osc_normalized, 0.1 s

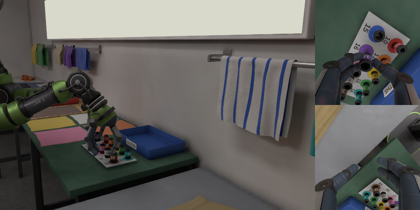R 387 -372 133, 0 0 -100, -77 64 0, 38, tips 0 -28 145, 12 27 146, -12 27 146. L 491 -42 80, 1 1 -100, 91 42 1, 15, tips 0 16 145, 12 -17 147, -12 -16 147. Base. Camera 41 -1241 487, 53 82 -21, 84 -54 0

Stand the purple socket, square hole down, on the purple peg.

[0.000, 0.000, 0.000, 0.000, 0.000, 0.000, 0.39, 0.000, 0.000, 0.000, 0.000, 0.000, 0.000, 0.000, 0.000, 0.000, -0.001, 0.003, -0.017, 0.000, 0.000, 0.000, 0.99, 0.000, 0.000, 0.000, 0.000, 0.000, 0.000, 0.000, 0.000, 0.000, 0.000, 0.000, 0.000]
